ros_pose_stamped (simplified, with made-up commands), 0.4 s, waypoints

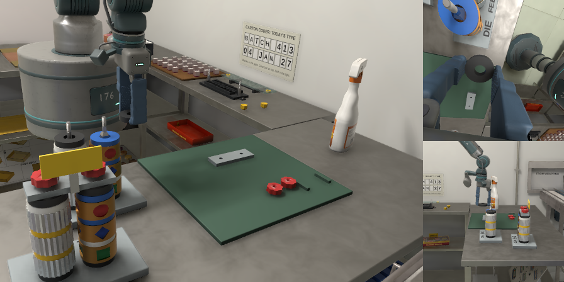R 493 -252 178, -10 5 -99, -90 41 11, 53. Camera 1083 -844 477, -48 78 -41, 83 55 7
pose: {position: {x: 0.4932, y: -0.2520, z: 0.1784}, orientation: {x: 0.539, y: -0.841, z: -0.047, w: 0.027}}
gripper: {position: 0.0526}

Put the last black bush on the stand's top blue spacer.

pose: {position: {x: 0.5036, y: -0.3258, z: 0.2289}, orientation: {x: 0.538, y: -0.841, z: -0.045, w: 0.029}}
gripper: {position: 0.0392}
